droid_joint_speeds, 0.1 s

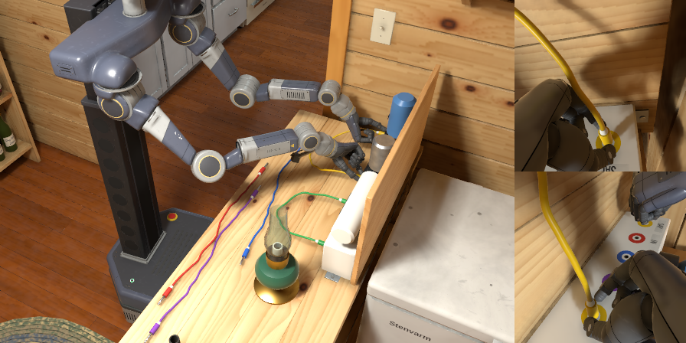R joints -2 57 -50 48 34 -40 -65, 720 39 66, 74 -21 -63, 13 98 -17, 11, tips 15 28 124, 15 65 126, 7 43 71, -10 40 62, -22 40 57. L joints 8 43 -8 55 7 -51 -158, 751 271 61, 96 24 -15, 6 33 94, 9, tips 15 -30 124, 15 -64 125, 6 -43 68, -10 -41 61, -21 -39 56. Torso joints 581. Base. Camera 841 -1230 1235, -25 69 -68, 94 33 -1

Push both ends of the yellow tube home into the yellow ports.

[0.00, 0.00, 0.00, 0.00, 0.00, 0.00, 0.00, 0.89, 0.000, 0.000, 0.000, 0.000, 0.000, 0.000, 0.000, 0.000, 0.000, 0.000, 0.000, 0.000, 0.000, 0.000, 0.000, 0.00, 0.00, 0.00, 0.00, 0.00, 0.00, 0.00, 0.90, 0.000, 0.000, 0.000, 0.000, 0.000, 0.000, 0.000, 0.000, 0.000, 0.001, 0.002, 0.022, 0.000, 0.000, 0.000, 0.000, 0.000, 0.000, 0.00]
